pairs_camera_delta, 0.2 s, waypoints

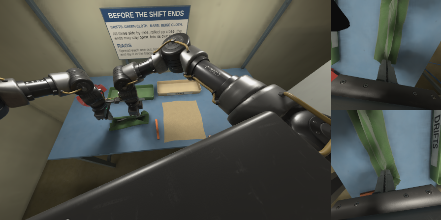R -173 26 689, 0 54 84, -9 -84 53, 2. L -329 46 662, 0 54 84, 10 84 -54, 2. Base. Head -23 57. Camera 670, 0 -54 -84

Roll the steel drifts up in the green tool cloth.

R: position x=+5 y=+31 z=-8 rotation rx=-0.1 ry=-0.1 rz=-0.7 grip=+3 | L: position x=+5 y=+38 z=-6 rotation rx=+0.0 ry=+0.2 rz=+0.1 grip=-2 | base forward=+0 left=+0 turn_left=+0.0 | head pan=+0.1 tilt=+0.0
